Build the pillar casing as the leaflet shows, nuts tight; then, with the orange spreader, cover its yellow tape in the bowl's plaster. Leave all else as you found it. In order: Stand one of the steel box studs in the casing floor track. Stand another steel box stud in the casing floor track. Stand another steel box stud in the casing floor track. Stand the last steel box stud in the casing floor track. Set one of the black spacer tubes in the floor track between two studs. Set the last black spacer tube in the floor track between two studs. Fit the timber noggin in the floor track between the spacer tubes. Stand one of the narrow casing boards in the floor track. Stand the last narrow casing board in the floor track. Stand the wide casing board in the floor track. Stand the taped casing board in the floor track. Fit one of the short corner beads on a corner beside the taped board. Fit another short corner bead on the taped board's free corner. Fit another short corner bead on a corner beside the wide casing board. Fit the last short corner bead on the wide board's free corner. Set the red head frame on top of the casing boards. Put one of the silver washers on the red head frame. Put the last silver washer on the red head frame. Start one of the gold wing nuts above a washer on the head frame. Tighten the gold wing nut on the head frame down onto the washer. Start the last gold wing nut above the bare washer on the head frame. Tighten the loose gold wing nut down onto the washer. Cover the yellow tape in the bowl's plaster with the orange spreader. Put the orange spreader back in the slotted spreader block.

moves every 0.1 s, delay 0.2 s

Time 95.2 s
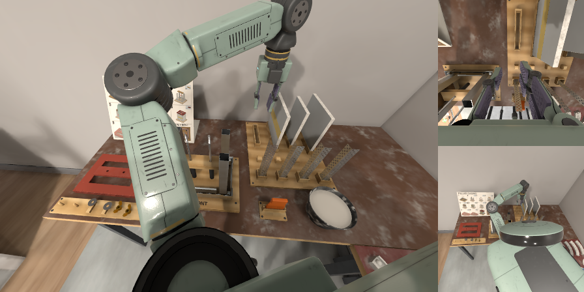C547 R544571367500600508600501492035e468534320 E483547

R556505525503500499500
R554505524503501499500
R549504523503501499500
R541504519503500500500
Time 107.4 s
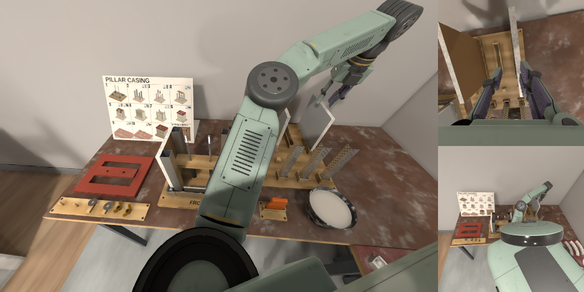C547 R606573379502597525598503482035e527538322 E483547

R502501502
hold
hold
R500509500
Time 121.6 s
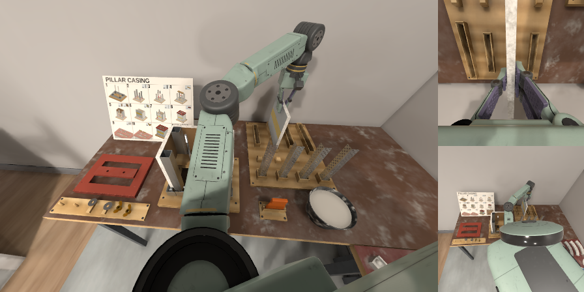C547 R569587388500600500400500508012e503552333 E483547

R498460498501500500500
R491467494
R482481489
R470492483500501500500
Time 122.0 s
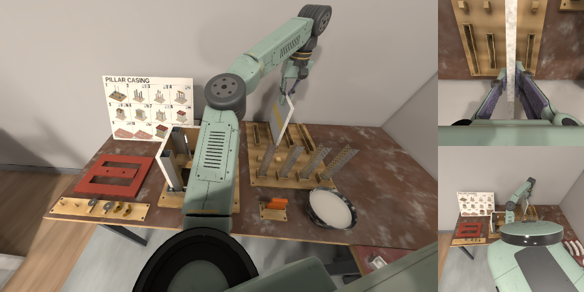C547 R569578388500600500400500508012e507546330 E483547

R460497475
R456499470499501500500
R456499468
R458499465
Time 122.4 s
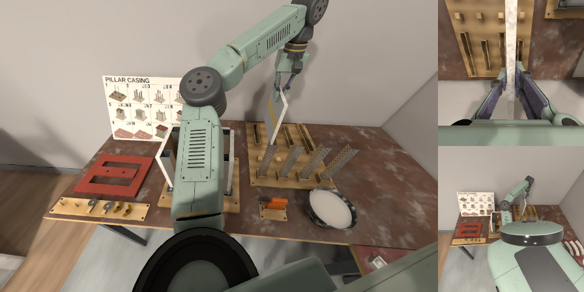C547 R557571380500600501400500509012e490543330 E483547

R462499461499498500500
R466499456499494500500
R471499452499491500500
R479499449499486500500
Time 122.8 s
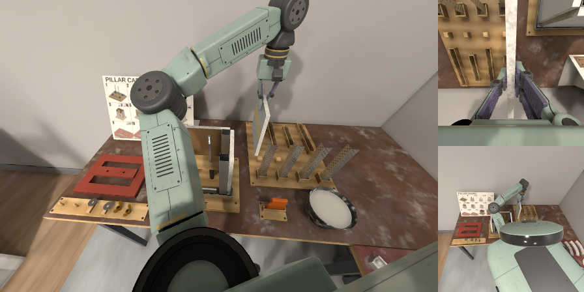C547 R540571366500600501400500509012e466544325 E483547

R486499448498481500500
R495499447498474500500
R504499448499468500500e488476477
R513499454499464500500e498471480
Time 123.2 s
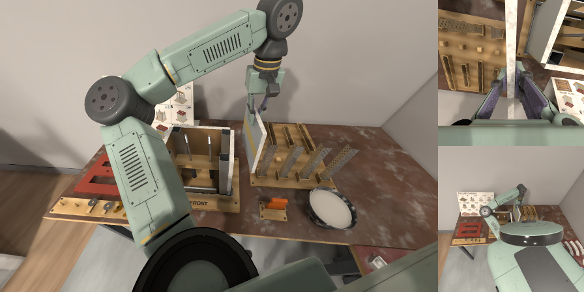C547 R530571345500600501401500489012e451543316 E483547

R520499462499462500500e509484496
R524499469499461500500e516497510
R524499474500462499500e519501514
R521499476500462499500e518502513
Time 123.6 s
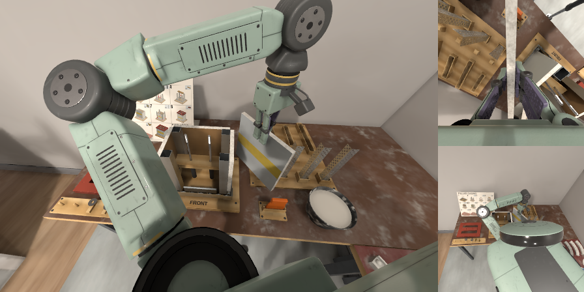C547 R534571325500600501419500441012e449533310 E483547

R517499477500462499500e515502511
R508499479499462500500e507499504
R498499480499463500500e499501500
R483499483500467500500e484503492
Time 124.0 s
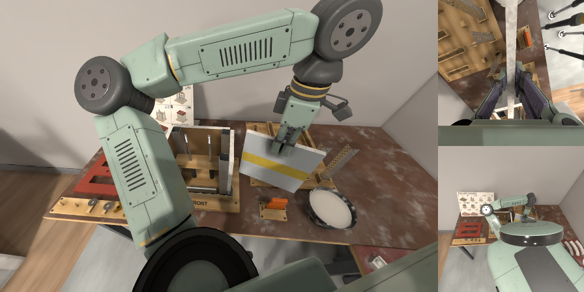C547 R543571315500600501464501407012e456534315 E483547

R470499487500475500500
R458499490500485500500
R451499491e455513471
R446499493499502500500e454521470
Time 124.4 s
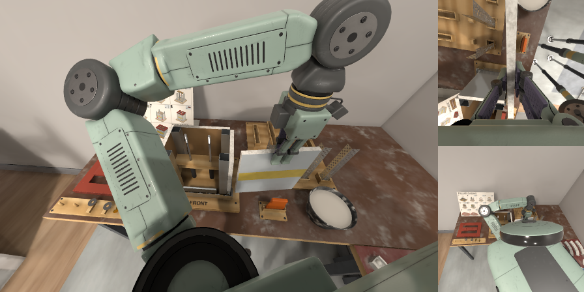C547 R537571307500600501511501401012e450534311 E483547

R446499494499507500500e456522465
R445499496500509501500e457515453
R446499497500511501500e461508442
R446498499500511501500e466505437
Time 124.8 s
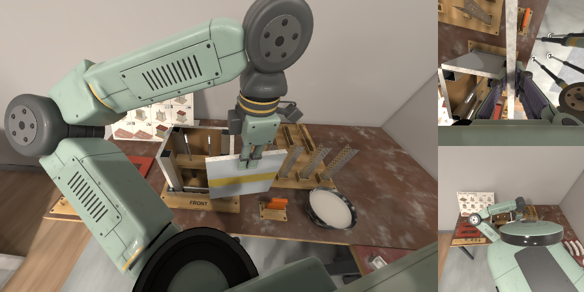C547 R515571304501600501511500401012e430543298 E483547

R449499502500509501500e474504440
R458501505500507501500e483503452
R469504508499506501500e490502466
R483508513e496496479
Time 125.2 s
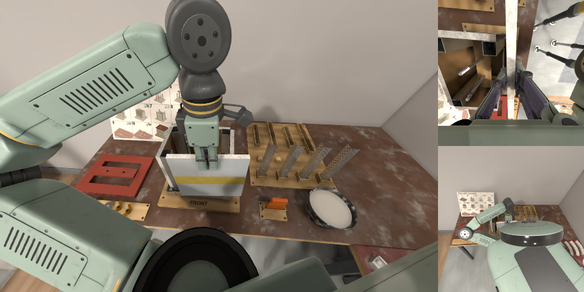C547 R493571304500600501497501400012e416546273 E483547

R494510516500502500500e501491488
R499508513e502492496
R500505509
R500502505
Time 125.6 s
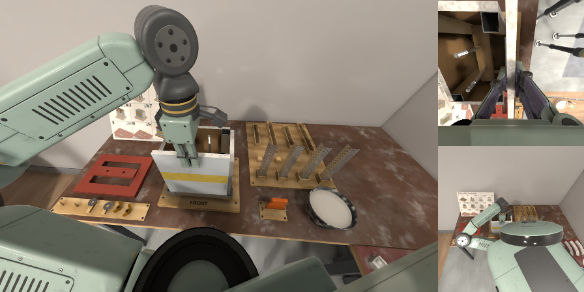C547 R484574308500600500492500400012e413545263 E483547

hold
hold
hold
R500500500
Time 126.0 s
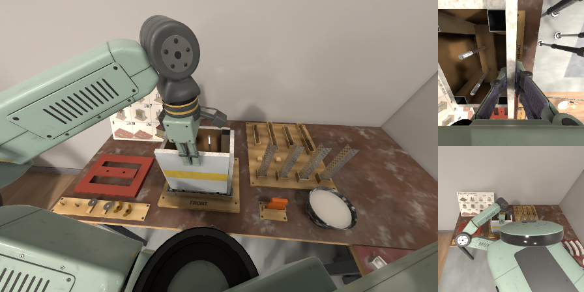C547 R484576311500600500492500400012e413545263 E483547

R500502500
R500504500
R500505500
R500505500
R500505500
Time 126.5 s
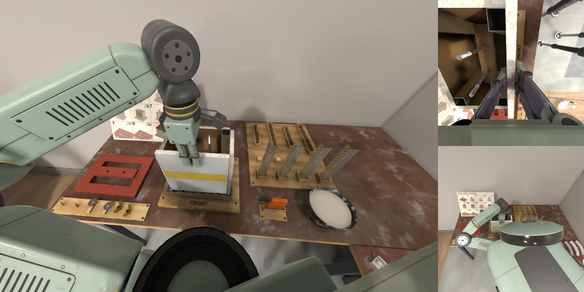C547 R484577311500600500492500400012e413546263 E483547

R500505500
R500505501
R500505501
R500505500
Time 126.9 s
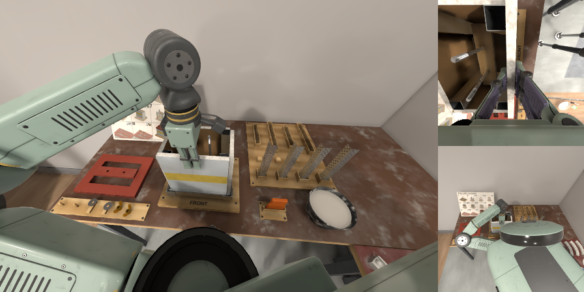C547 R484580311500600500492500400012e413547263 E483547

R500504500
R500504500
R500505500
R500505500
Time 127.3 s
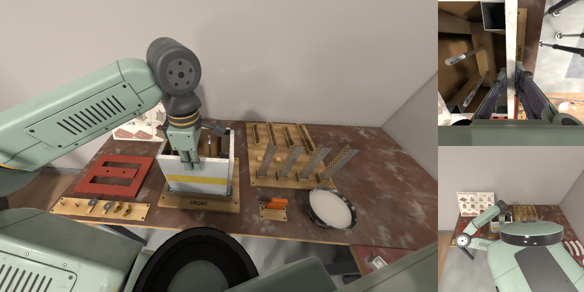C547 R484583312500600500492500400012e412548263 E483547

R500504500
R500504500
hold
R500500500
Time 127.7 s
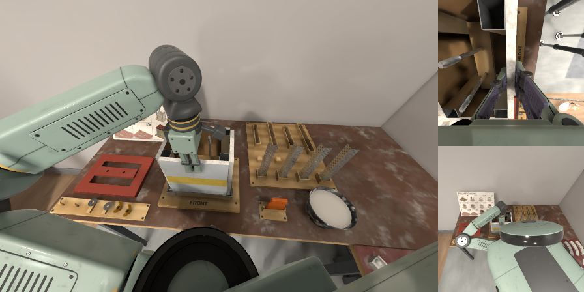C547 R484585311500600500492500400012e412550263 E483547

hold
hold
R500501500500500500514
hold
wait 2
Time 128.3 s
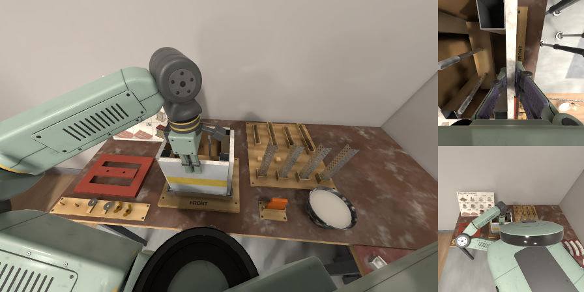C547 R484586312500600500492500400013e412550263 E483547

hold
hold
R500495500
R500487500
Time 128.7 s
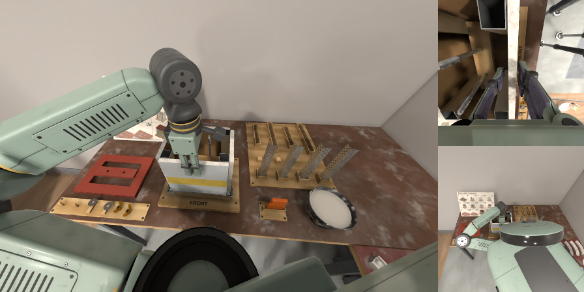C547 R484586312500600500492500400027e412550263 E483547

R501476500
R502466501
R507466502500500500492
R516474504
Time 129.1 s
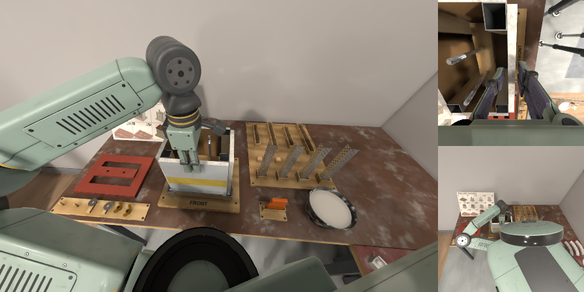C547 R484580311500600500492500400027e413547264 E483547

R527483507e518474518
R538489511e524470524
R545494513e527473532
R547500513e526490546
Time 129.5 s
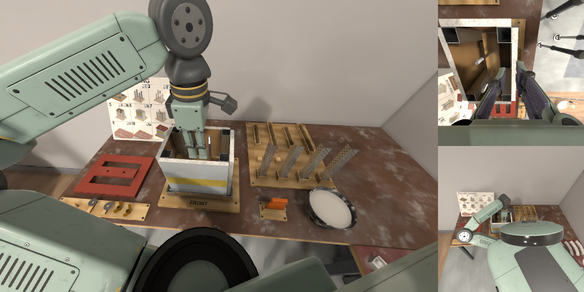C547 R491569313500600500492500400019e418538269 E483547

R550506514e528505559
R554511516e535512566
R557512516e541509560
R558512515e545508554
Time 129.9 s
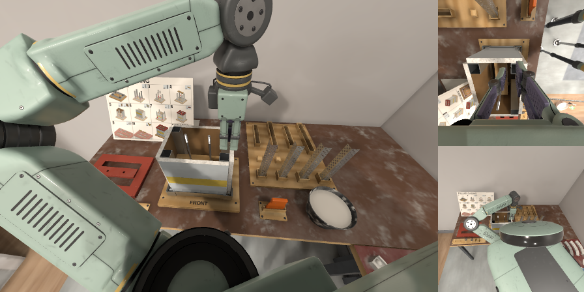C547 R511568319500600500492500400019e430532288 E483547

R553511514e544503541
R543510512e537501528
R532507509e528507523
R521505506e519511518
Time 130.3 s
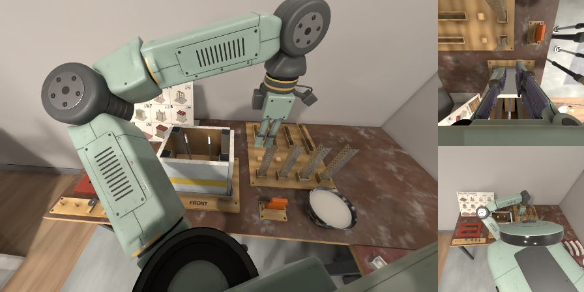C547 R535573325499600499492499400019e449534310 E483547

R511504504e511509511
R504501502e504504504
Re501501501
hold
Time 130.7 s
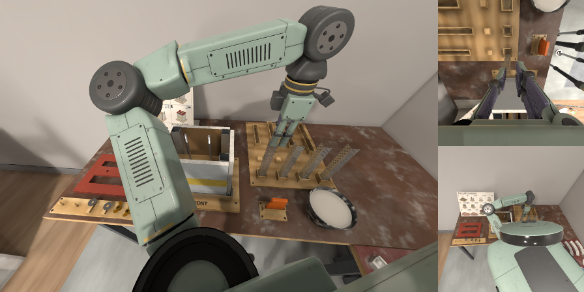C547 R545575328500600500492500400019e458537318 E483547

hold
R499505500
R499509500
R500513500
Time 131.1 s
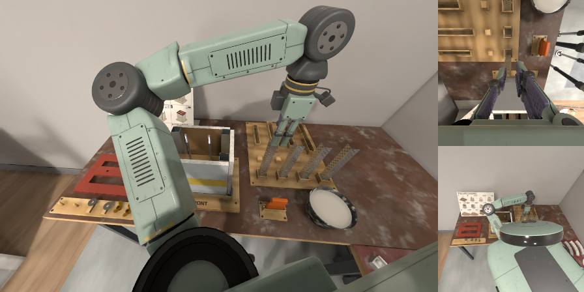C547 R545575328500600500492500400019e458537318 E483547

R501514500
R500511500
R499506500
R500503500
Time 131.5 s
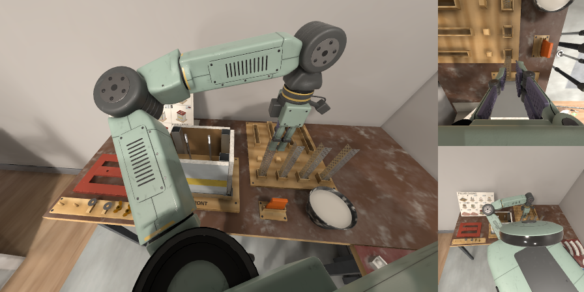C547 R545581328500600500492500400019e457539319 E483547

hold
hold
R500500500500500500482
hold
hold
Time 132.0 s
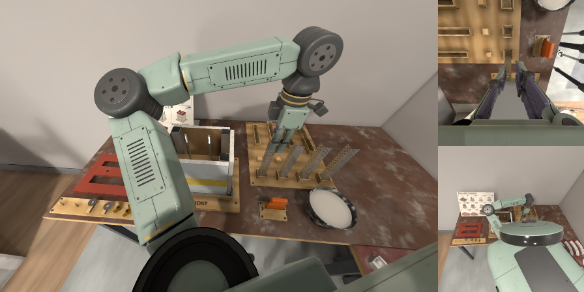C547 R545582328500600500492500400019e457540319 E483547

hold
hold
hold
hold
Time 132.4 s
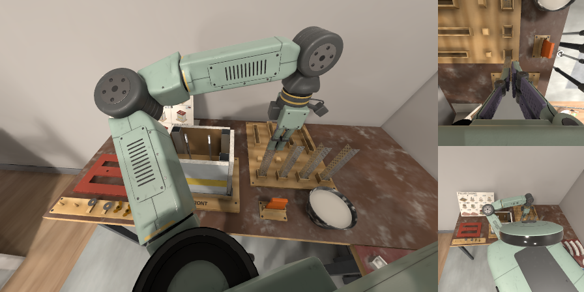C547 R545582328500600500492500400002e457540319 E483547

hold
hold
hold
R500491500
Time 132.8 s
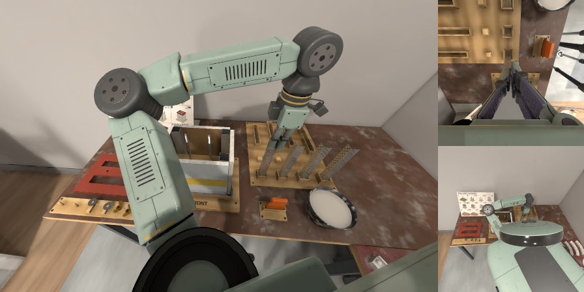C547 R545582328500600500492500400001e457540319 E483547

R500481500
R500469500
R498464502
R493470508
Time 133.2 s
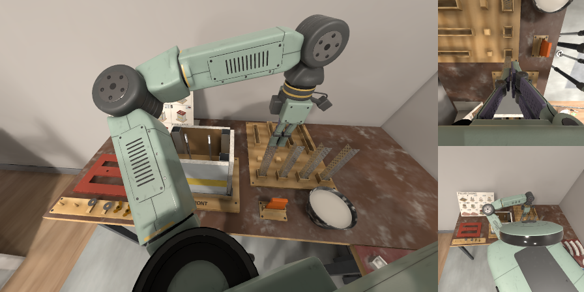C547 R545576328500600500492500400001e458538318 E483547

R486483515
R476493526
R467498534
R462500537
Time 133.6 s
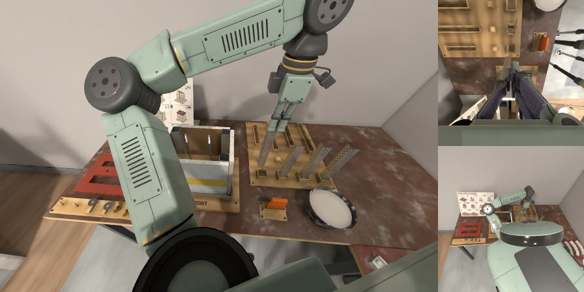C547 R541565333500600500491500400001e458535316 E483547

R461501536
R458501534
R455500532e480502487
R452500526e479495481
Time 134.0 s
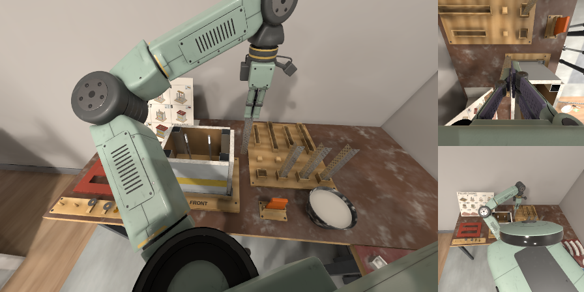C547 R525565348501600500492500400001e450540314 E483547

R450499521
R449500516
R446500513e478496475
R446500509e479493473
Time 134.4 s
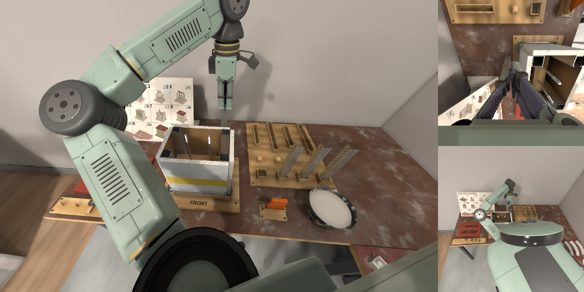C547 R504565359501600500492500400001e441541308 E483547

R446499505e480499476
R446500501e480506479
R446500497e481500473
R448500491e482494467
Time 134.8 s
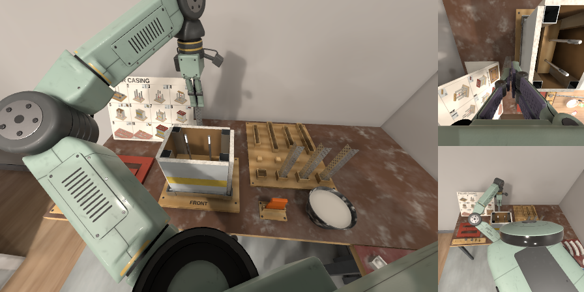C547 R481565363501600500492500400001e432541298 E483547

R449500484e482497466
R454500476500500501500
R457500467e482499457
R465499459e484495449
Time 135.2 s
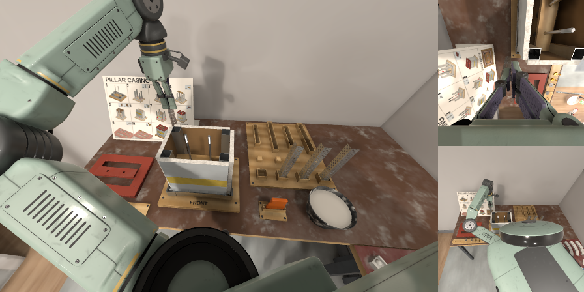C547 R458565358500600500492500400001e423540285 E483547

R472499453e486498448
R481500450e488504451
R488500448e493499447
R499500447e500492445
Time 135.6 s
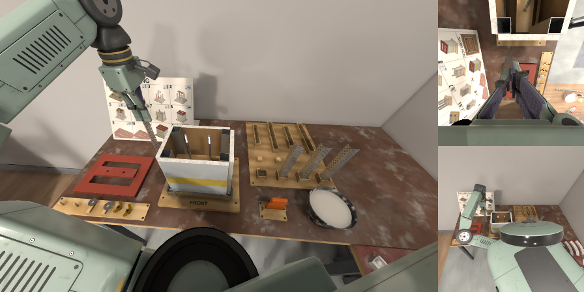C547 R444565340499600501492501400001e416540265 E483547

R508499446e502496449
R518500452e502501461
R525501460e503501471
R528504474
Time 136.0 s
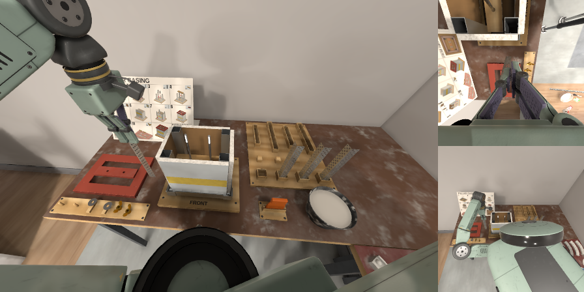C547 R444565317499600501492501400001e414539242 E483547

R526507489
R521510502
R517512509
R512510509
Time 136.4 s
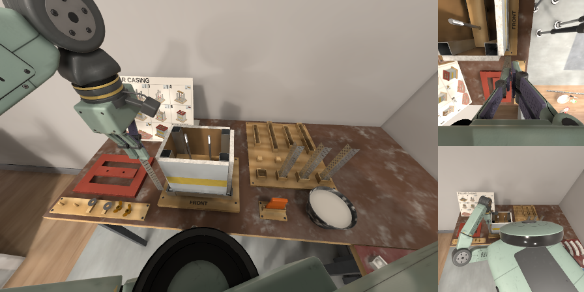C547 R455567308499600500492500400001e415539233 E483547

R507506506
R503502503
hold
hold
